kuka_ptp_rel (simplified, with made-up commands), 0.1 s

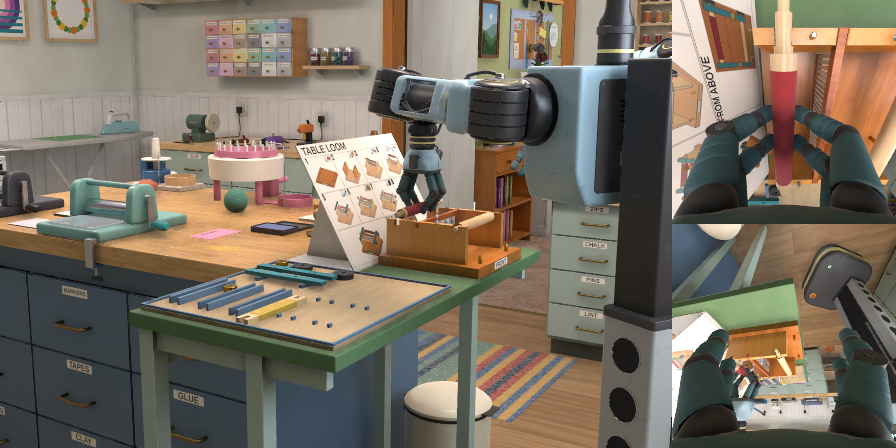R joints -59 135 43 74 -33 77 -9, 522 -262 188, -14 46 -88, -95 -30 0, 112, tips 19 -66 131, 19 66 131, -19 66 131, -19 -66 131. L joints 96 11 -104 62 -79 81 -102, 566 54 118, 0 1 -100, -88 -48 0, 13, tips 19 14 130, 19 -15 131, -19 -15 131, -19 15 130. Torso joints 734. Base. Camera -1029 1111 435, 87 -46 -18, -47 -89 0

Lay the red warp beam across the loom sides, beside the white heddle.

L: PTP_REL {A1 -0.25, A2 -0.15, A3 -0.09, A4 -0.24, A5 -0.10, A6 -0.20, A7 -0.08}
L: GRIP(0.0)
